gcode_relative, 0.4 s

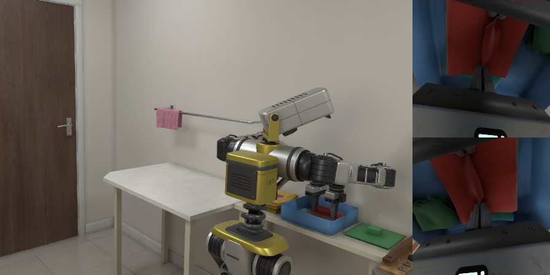R 470 -90 40, 0 0 -100, 99 -10 0, 2. L 482 16 42, 0 0 -100, -99 10 0, 3. Base. Camera -1133 -798 649, 71 69 -16, 70 -71 4

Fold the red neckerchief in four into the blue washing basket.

T1 G91 G1 X-5.0 Y0.8 Z0.1 A0.0 B0.0 C0.0 S19.0
T2 G91 G1 X-5.1 Y1.0 Z-2.2 A0.3 B0.4 C0.0 S16.8
